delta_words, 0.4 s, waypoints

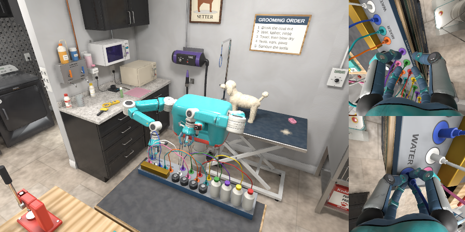R -157 952 1142, -10 94 -34, -88 -25 -41, 3, tips 0 -5 121, 15 0 122, 0 12 121, -4 0 121. L 65 823 1109, -22 95 -21, 3 22 97, 32, tips 0 23 123, 23 0 124, 0 -23 123, -22 0 123. Base. Camera 1923, 0 48 88, 100 1 0

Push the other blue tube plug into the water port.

R down 7 tipaway 2 tipleft 1 close 3t500529473i458500459m500460460r537500456 L left 1 near 1 tipaway 0 open 1t500499500i500500500m500500500r499500500 B500500500
